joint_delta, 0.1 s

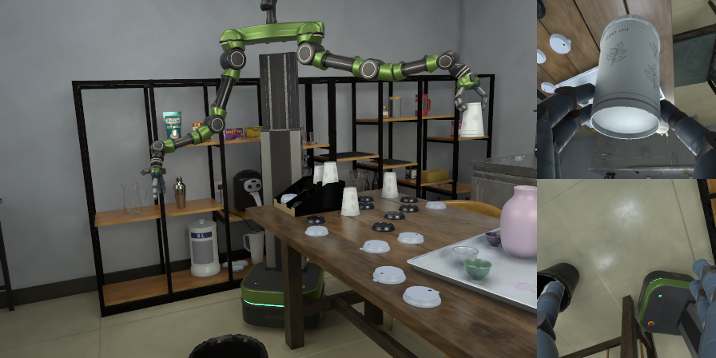R joints 47 16 61 40 -62 103, 465 -543 874, 0 0 -100, -97 -26 0, 126, tips 0 -74 145, 12 73 147, -12 73 147. L joints 63 66 31 -12 -53 -128, 470 940 1247, 40 9 -91, -23 97 0, 58, tips 0 38 145, 12 -38 146, -12 -35 147. Torso joints 819. Base. Camera 2313 515 1276, -96 -24 -17, -24 97 -5

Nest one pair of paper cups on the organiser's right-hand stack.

R501501499501499499500t500500500i500501500m500500500 L500496512501493498486t500494499i500507499m500504500 B500497503
